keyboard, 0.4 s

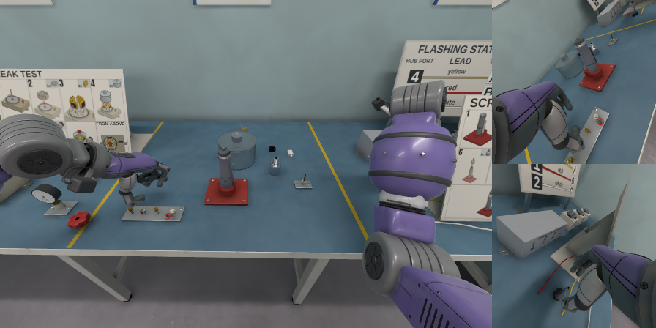R 415 333 372, 0 100 0, 99 0 16, 54, tips 15 13 124, 24 81 125, 6 81 125, -10 40 66. L -224 344 298, 0 100 0, -51 0 -86, 21, tips 16 -22 106, 17 -73 108, 6 -44 74, -10 -40 66. Base. Head 0 40. Camera 419, 0 64 77, 100 0 0

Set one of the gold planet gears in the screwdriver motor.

L> a4 f19 s2 x5 thumb 1 -3 -1 index 0 2 -1 middle 0 0 -1 ring 0 0 -2
